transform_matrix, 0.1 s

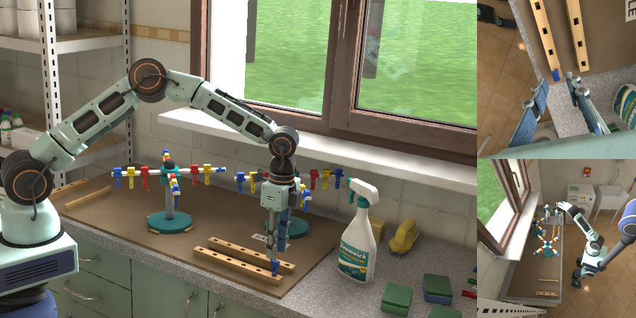R 534 -320 1015, 0 1 -100, 95 32 0, 36. Base. Camera -347 -1251 1695, 59 74 -33, 79 -61 4
matrix: -0.324 0.946 0.001 0.534 0.946 0.324 0.006 -0.320 0.005 0.003 -1.000 1.015; gripper: 0.036
base: 0.000 0.000 0.000

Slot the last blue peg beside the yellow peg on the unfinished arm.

matrix: -0.327 0.945 0.000 0.534 0.945 0.327 0.004 -0.319 0.004 0.002 -1.000 1.014
